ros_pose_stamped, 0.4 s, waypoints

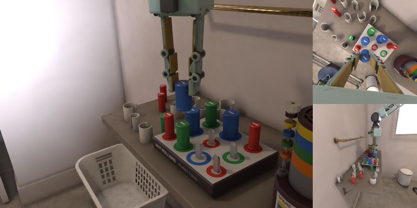R 1001 -226 207, 0 1 -100, 44 -90 -1, 41. Camera 635 -748 439, 44 80 -41, 86 -51 -7
pose: {position: {x: 1.0010, y: -0.2263, z: 0.2072}, orientation: {x: -0.974, y: -0.226, z: -0.003, w: 0.006}}
gripper: {position: 0.0408}

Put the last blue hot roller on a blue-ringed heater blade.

pose: {position: {x: 0.9866, y: -0.2992, z: 0.1751}, orientation: {x: -0.941, y: -0.337, z: -0.002, w: 0.001}}
gripper: {position: 0.0314}
